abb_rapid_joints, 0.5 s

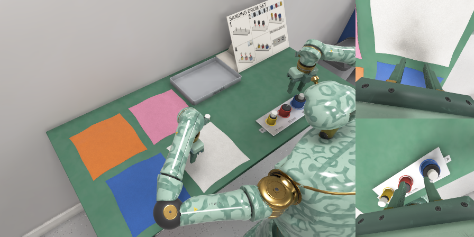R joints 135 64 -90 124 -114 128 -144, 443 -274 119, -1 0 -100, -33 -94 0, 42. L joints 111 69 -70 122 154 -137 17, 459 315 82, 0 0 -100, -100 0 0, 42. Torso joints 131. Base. Camera 27 675 958, 53 -38 -76, -58 -82 0
T_ROB_R: MoveAbsJ [135.4,63.8,-90.0,124.0,-113.5,128.5,-144.2], vmax, fine, tool0;
T_ROB_R: g_MoveTo 41.6;
T_ROB_L: MoveAbsJ [111.1,69.1,-69.8,122.4,154.0,-137.0,17.0], vmax, fine, tool0;
T_ROB_L: g_MoveTo 41.6;
Set_torso [130.6];
Set_base [0.0,0.0,0.0];

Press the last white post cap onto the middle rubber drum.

T_ROB_R: MoveAbsJ [129.7,42.3,-87.5,112.0,-112.9,122.3,-133.6], vmax, fine, tool0;
Set_base [0.0,-0.1,0.0];
